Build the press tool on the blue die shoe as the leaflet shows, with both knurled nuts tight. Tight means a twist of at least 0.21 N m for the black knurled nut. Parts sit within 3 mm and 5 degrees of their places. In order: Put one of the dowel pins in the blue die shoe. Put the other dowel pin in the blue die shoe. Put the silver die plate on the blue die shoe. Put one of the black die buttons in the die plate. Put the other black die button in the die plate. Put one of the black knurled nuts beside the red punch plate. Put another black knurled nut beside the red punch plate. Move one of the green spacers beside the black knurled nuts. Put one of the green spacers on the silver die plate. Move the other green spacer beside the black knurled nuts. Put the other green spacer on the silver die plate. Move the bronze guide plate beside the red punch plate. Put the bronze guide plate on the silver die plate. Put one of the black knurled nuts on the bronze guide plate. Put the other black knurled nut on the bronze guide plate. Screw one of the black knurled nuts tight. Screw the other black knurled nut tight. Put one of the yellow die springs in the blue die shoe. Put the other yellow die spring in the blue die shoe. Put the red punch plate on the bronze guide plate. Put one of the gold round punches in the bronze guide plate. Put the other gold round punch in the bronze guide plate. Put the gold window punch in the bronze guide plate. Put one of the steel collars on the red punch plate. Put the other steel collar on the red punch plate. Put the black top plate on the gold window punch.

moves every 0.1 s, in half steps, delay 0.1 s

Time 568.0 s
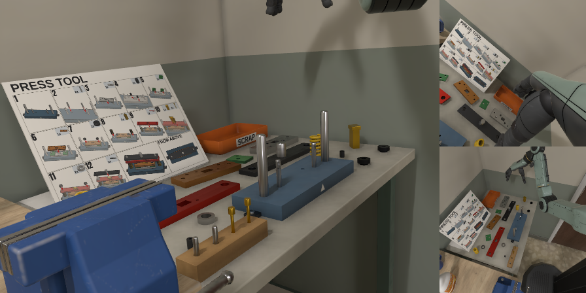C514 R549487496500600500420500560115t519487648i527625649m505626650r484626645e571486417

hold
Rm500498500
Ri497500500m500477498r500488501
Ri495500500m501448482r500451492
Ri493500499m502436455r502430465
Rm502454450r503441438
Rm502481465r503473445
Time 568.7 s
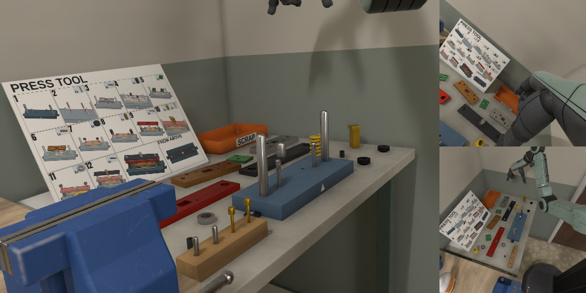C514 R549487496500600500420500560083t519487647i520622650m507557608r486553610e571486417

Rr501495471
Rm500499493r500500491
Ri500501500m500500494r500500498
R489496494500498500500t500503501i500497500m500500496
R473490487500494500500t500507501i500493500
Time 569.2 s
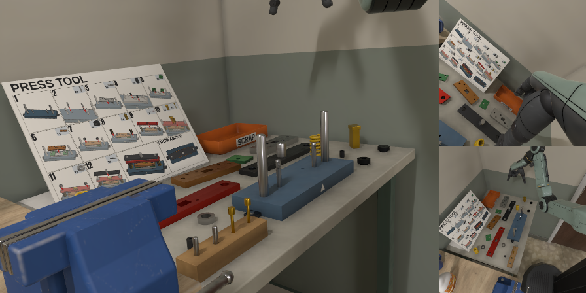C514 R549487496500600500420500560081t520487648i520621650m508553590r486548580e571486417

R449500476500490500500t500510501i500491500
R427522465500486500500t500511500i500491500
R413538458500484500500t500510500i500490500
R409542457500484500500t500510500i500490500
R412540458500484500500t500510500i500489500
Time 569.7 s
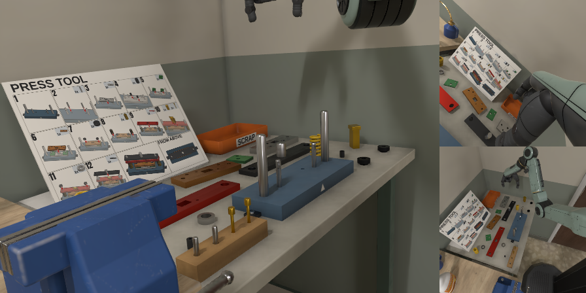C514 R531491487500600500414500550058t520502649i520605650m508553590r486548580e563491413

R413540458498482501500t500511500i500489500
R413542458498482501500t500511500i500489500
R413542456500484500500t500510500i500489500
R416542452500484500500t500510500i500490500
R418542447499482503500t500510500i501489500
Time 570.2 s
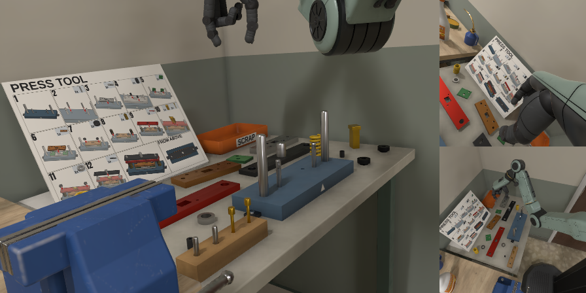C514 R505504473501600500406501534030t520520649i520587650m508553590r486548580e549501403

R424546440499480503500t500510500i501489500
R432548435499480503500t500510500i500495500
R439548430499480503500t500510500i500495500
R447548424501480502500t500502499i500496499
R458548418501480502500t501510497i502485496m500500497r500501497
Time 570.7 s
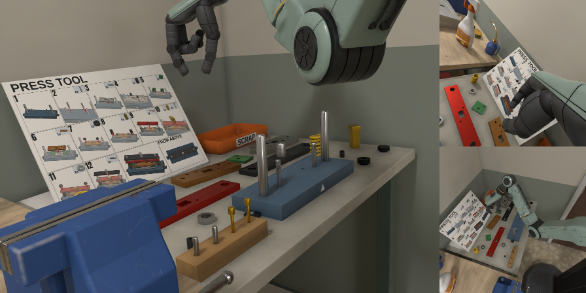C514 R487517455499600500401499516011t520534649i521576650m508553590r486548580e542511390

R466548412499480503500t500502500i500499500m500499500r500501500
R477548408497480503500m500500501r500500501
R488548408497480503500t499500501
R496546406499482503500t500506499i501494499m500500499r500500499
R504544405499482503500t501516495i502484495m500499496r500500496
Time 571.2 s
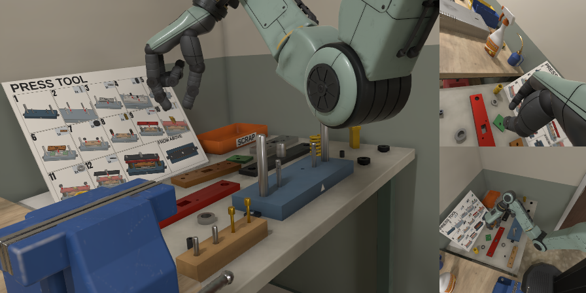C514 R481530429497600500400497497005t520538648i521573650m508553590r486549580e544522371

R510542403497482503500t500502500i500499500m500500499r501500500
R514542403497482503500t500495502i499508502m500500501r500500502
R517542404499484503500t499492503
R520542405498484501500m500500501
R519540404498482501500
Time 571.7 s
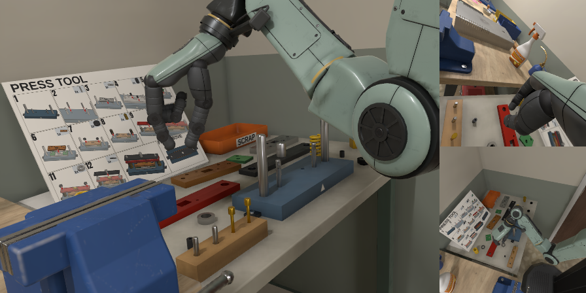C514 R485541405495600499402495483004t520539649i521573650m508552589r486549580e552529354

R517542404497482503500
R515540410497484503500
R515536420499486503500
R512534441499490503500
R506534467498494501500
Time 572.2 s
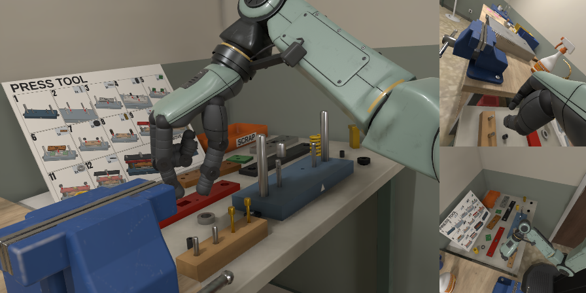C514 R490551381493600498405492469005t519538649i521574650m508552589r486549580e563532333

R501526487
R501514497
R502506499
hold
hold
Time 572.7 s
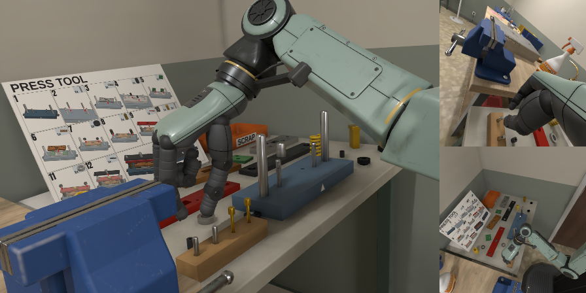C514 R490556378493600497406492467005t519538649i521574650m508552589r486549580e566532328

hold
R499502503
R499520503
R498538501
R497540499501498502500
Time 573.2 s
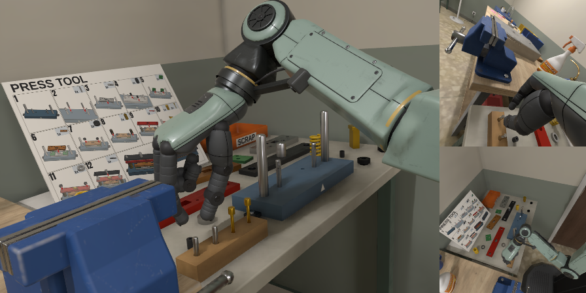C514 R490561378493600497406492467005t519538649i521574650m508552589r486549580e567532327

R497536499
R500528500
R500520500
R500510500
hold
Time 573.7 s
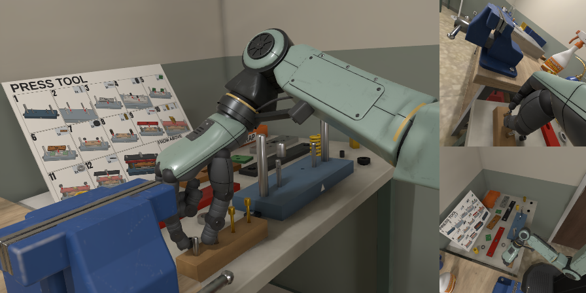C514 R490567378492600497406492466005t519538649i521574650m508552589r486549580e568532326

R500500500
Rt500506500i500497500
Rt500507500i500495500
Rt500507500
Rt500506500i501495500
Rt500504500i501495500
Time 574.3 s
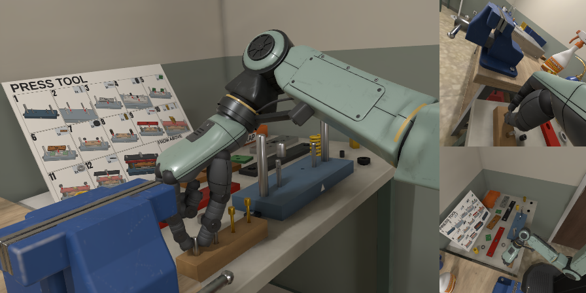C514 R490567378492600497406492466000t519545649i521570651m508552589r486549580e568532325

Rt501504499i501496499m500500499r500500499
Rt501504498m500500497r500500496
Rm500500496
Rm500500496r500500496
Rm500500497r500501497
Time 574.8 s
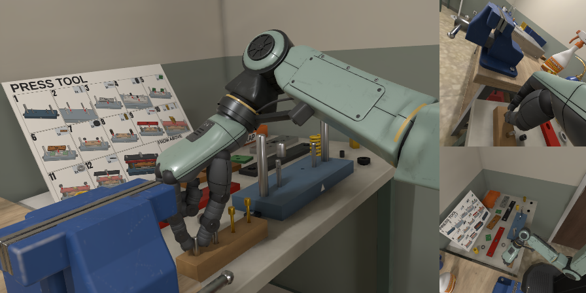C514 R490567378492600497406492466000t520546649i522569650m508552586r486549576e568532325

hold
hold
hold
hold
Rm500500499r500500499
hold
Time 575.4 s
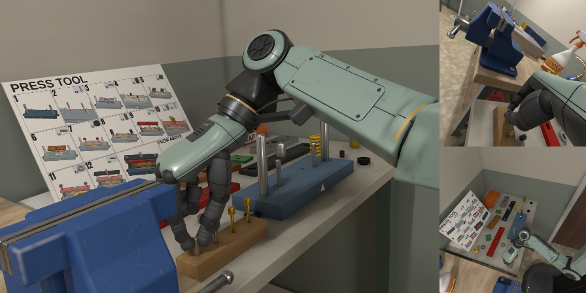C514 R490567378492600497406492466000t520546649i522569650m508552583r486550573e568532326

hold
Rt500501499i500498499
Rt500499500i500499500m500500501r500500501
Ri500501500
Ri500501500
Rt500499500i500502500
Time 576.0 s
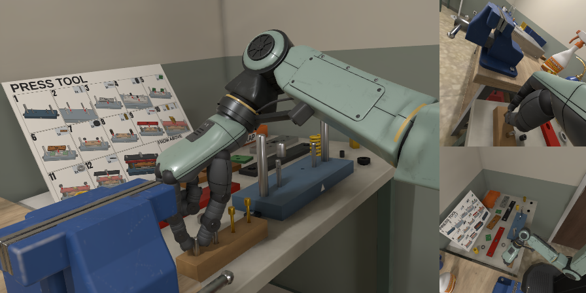C514 R490567378492600497406492466000t519545649i522569650m508552584r486550574e568532326

hold
Rt500495500i499505500
Rt500494500i499503500m500500502r500499503
Rm500500503r500499504
Rr500499504
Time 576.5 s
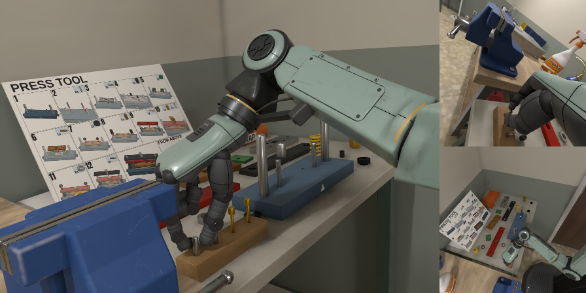C514 R490567378492600497406492466004t519540649i521573650m508552585r486549576e568532325

Rm500500503r500500503
R499500498r500500502
Rm500500502
hold
Rt500501500i500497500m500500501
Rt501505500i501494500
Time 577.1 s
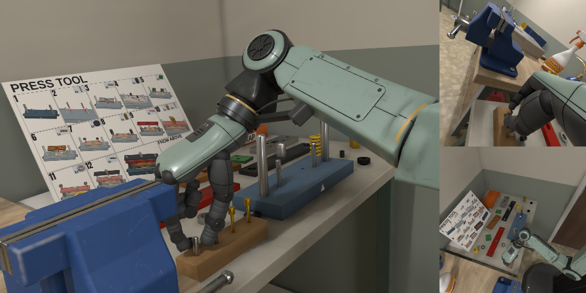C514 R490567378492600497406492466005t519539649i521574650m508552589r486549580e568532325

Rt500505500i501494500
Rt500504500i501494500
Rt500504500i501494500
Rt500501500i500497499
Rt501503499i501495498m500500497r500500498
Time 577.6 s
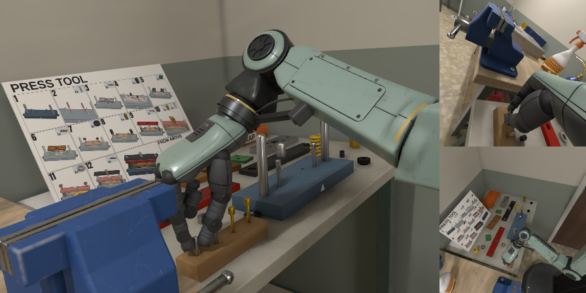C514 R490567378492600497406492466000t519543649i522567651m508552589r486549580e568532325

Ri501496498m500500496r500500496
Ri500499498
Rm500500496r500500497
Rr500501497
hold
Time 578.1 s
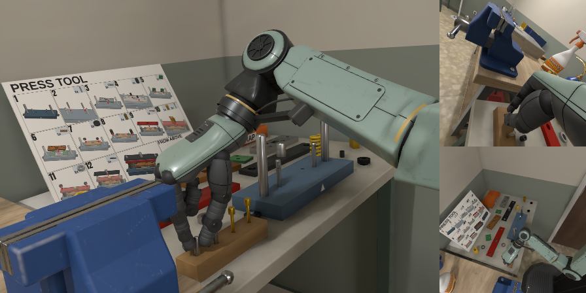C514 R490567378492600497406492466000t520542649i522566650m508552585r486549576e568532325

hold
hold
hold
R502490499
R502480499
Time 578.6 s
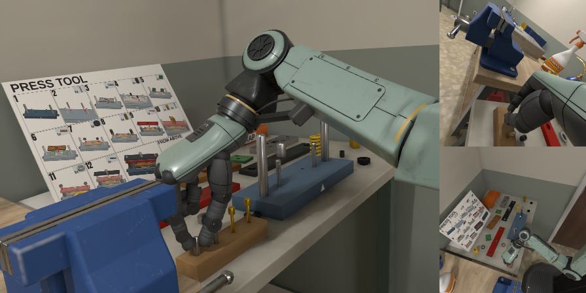C514 R490567378492600497406492466000t520543649i522566650m508553583r486550573e568532325

R500472500
R500468500
R500466500
R500468500
R500480500
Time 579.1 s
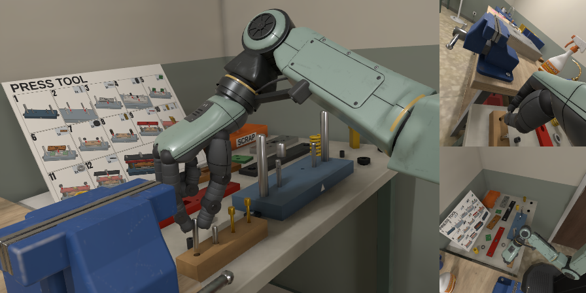C514 R490560378492600497406492466000t520543649i522566650m508553583r486550573e567532327

hold
hold
R498486516499506498500
R498474538499514498500
R498482564498524496500
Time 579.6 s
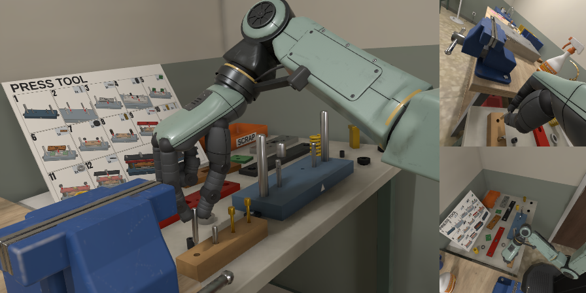C514 R490556379492600497406492468000t520543649i522566650m508553583r486550573e565532329

R499496582498532496500
R499502593500536496500
R498504596500536496500
R499502593500536496500
R501502592502536495500
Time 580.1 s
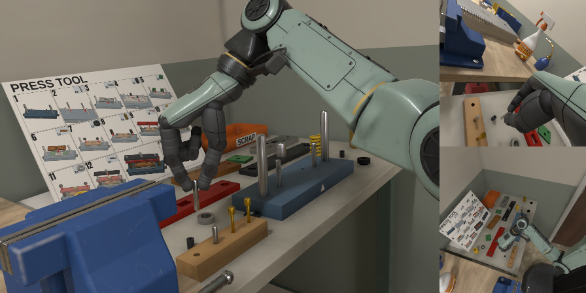C514 R489554401495600497400495496000t520543649i522566650m508553583r486550573e560532339

R507504590502536495500t500504499m500500499
R513504585503536497500
R520502580503536497500
R529502577503538497500
R538502571503538497500
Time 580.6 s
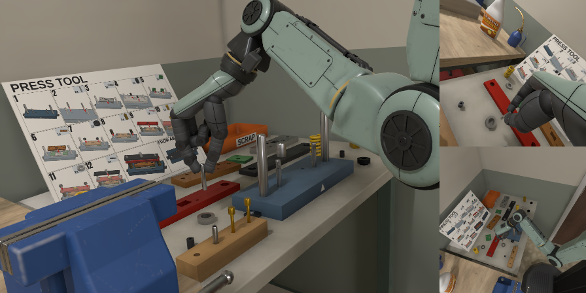C514 R492555426499600498405499530000t519543649i522567650m508553582r486550573e556530350

R544502566503536497500
R551502561504536498500
R560504557502536499500
R568504550502536499500
R575504547504536498500
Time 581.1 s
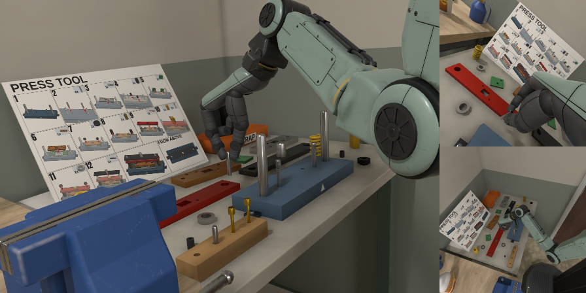C514 R505556444500600499420500561000t519543649i522567650m508553582r486550573e557529354

R580504543503536497500
R585502539501538497500
R587502538502538499500
R585504539502536499500
R579504535501532497500
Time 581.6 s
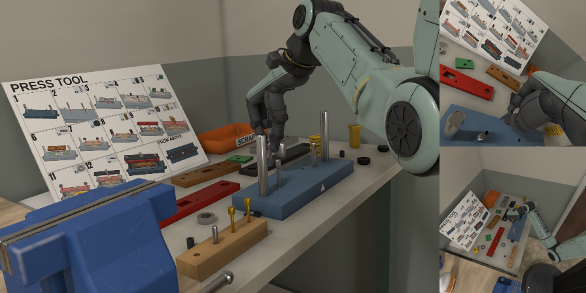C514 R527556456500600500446500584000t519543649i522567650m508553582r486550573e560529354

R569506530501528497500
R545516520502518499500
R523522510502510499500
R510518503
R503510501501502497500
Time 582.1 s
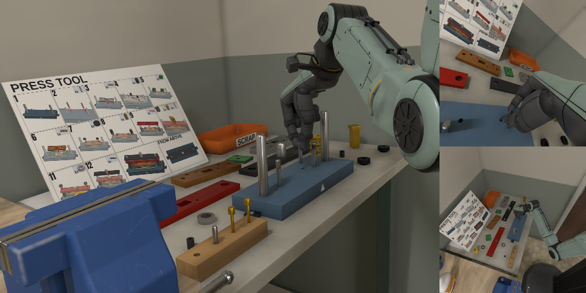C514 R542559463500600501466499594000t519543649i522567650m508553582r486550573e562529355

hold
R500500500
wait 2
R500502500
hold
R501502502
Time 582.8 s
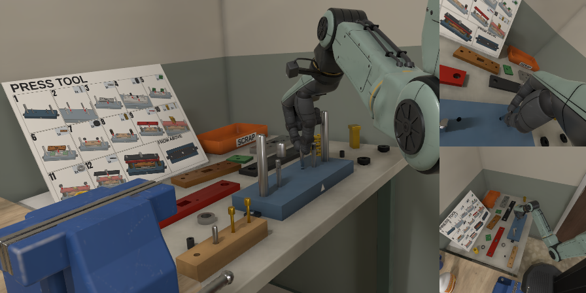C514 R543561464501600501467499594000t519543649i522567650m508553582r486550573e562529354

R501502502
R500502500
R499502498
R499502498
R500502500
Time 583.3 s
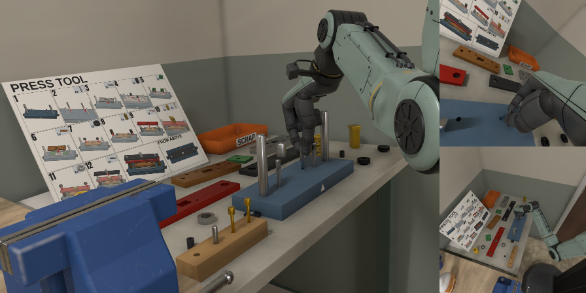C514 R543562464501600501466499594000t519543649i522567650m508553582r486550573e562529354

R500504500
hold
hold
R500500500
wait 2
R500496500
R500494500
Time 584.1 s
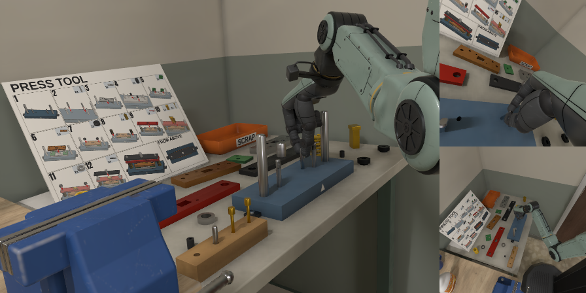C514 R543562464501600501466499594000t519543649i522567650m508553582r486550573e562529354

R500494500
R500496500
hold
R501498502
R501500502
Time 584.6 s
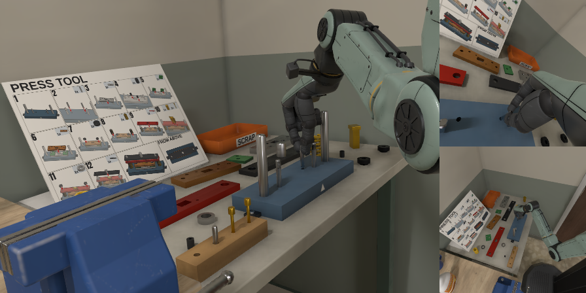C514 R543561464501600501466499594000t519543649i522567650m508553582r486550573e562529354

hold
R500502500
hold
R500502500
R500502500
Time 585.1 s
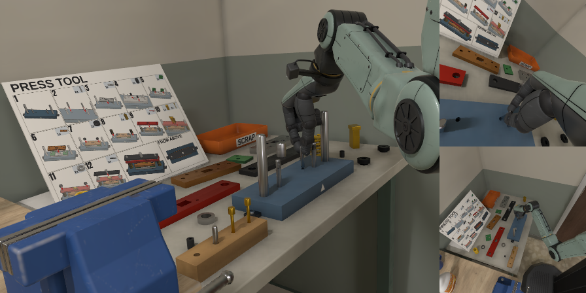C514 R543561464501600501466499594000t519543649i522567650m508553582r486550573e562529354

R499502498
R499502498
R500504500
hold
hold
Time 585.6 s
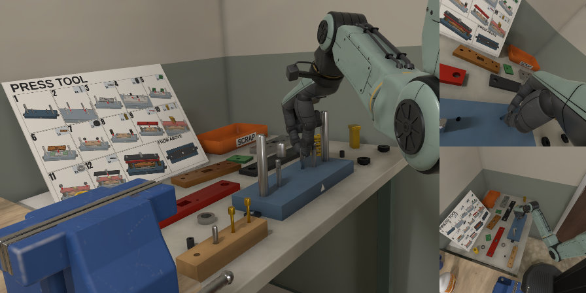C514 R543562464501600501466499594000t519543649i522567650m508553582r486550573e562529354

hold
R500498500
R500494500
R500494500
R500496500
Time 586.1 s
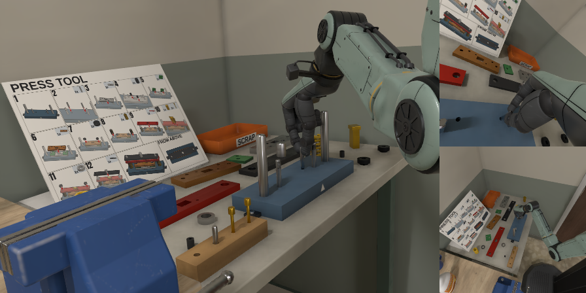C514 R543562464501600501466499594000t519543649i522567650m508553582r486550573e562529354

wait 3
R500500500
R500502500
hold
R500502500
R500502500
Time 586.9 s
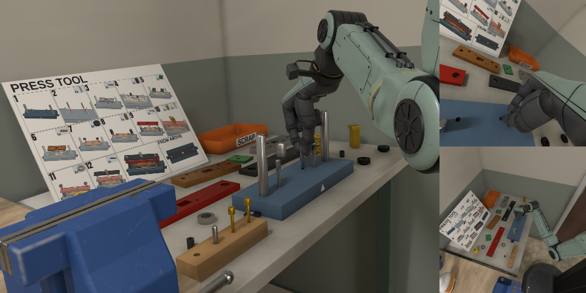C514 R543562464501600501466499594000t519543649i522567650m508553582r486550573e562529354

R500502500
R500502500
R500504500
hold
hold
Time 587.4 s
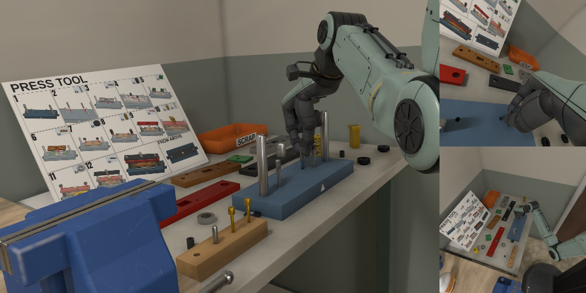C514 R543562464501600501466499594000t519543649i522567650m508553582r486550573e562529354

hold
R500498500
R500496500
R500494500
hold
R499498498
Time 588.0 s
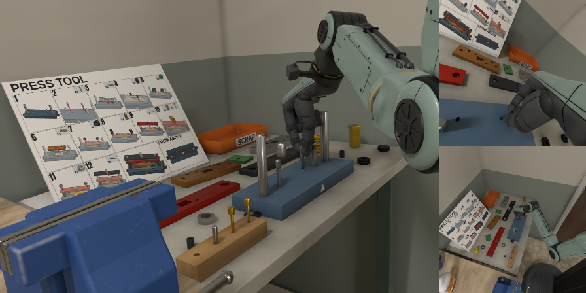C514 R543562464501600501466499594000t519543649i522567650m508553582r486550573e562529354

R498498496
hold
R500500500
R500502500
R500502500
